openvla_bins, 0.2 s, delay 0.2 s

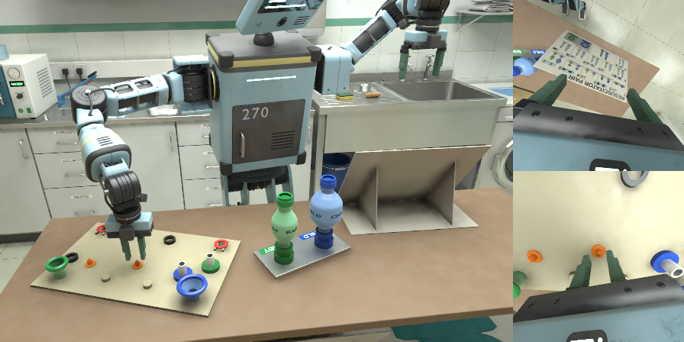R -330 228 1038, 1 90 44, 100 -4 6, 29. L 491 -295 1146, 1 90 44, 95 -14 27, 110. Base. Camera 700, -1 -90 -43

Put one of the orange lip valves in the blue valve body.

128 131 130 128 128 128 67 128 128 128 128 128 128 255 128 128 128
